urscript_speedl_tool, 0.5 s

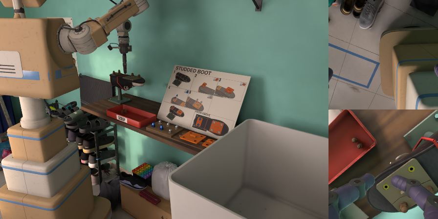R -216 293 1405, -1 100 0, -13 0 99, 20, tips 0 -19 146, 0 18 147. L -741 543 1419, 0 100 0, 97 0 -25, 126, tips 0 75 146, 0 -74 147. Base. Camera 1269, 0 35 94, 100 0 0

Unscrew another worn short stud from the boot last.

speedl(in_tool([-0.068, 0.155, 0.047, 0.01, -0.01, 0.57]), a=5) # right
rq_move(215) # right
set_thumb([0.000, 0.000, 0.000]) # right
set_index([0.000, 0.000, 0.000]) # right
speedl(in_tool([0.001, -0.001, 0.001, 0.00, 0.00, 0.00]), a=5) # left
rq_move(0) # left
set_thumb([0.000, 0.000, 0.000]) # left
set_index([0.000, 0.000, 0.000]) # left
set_base([0.000, 0.000, 0.000])
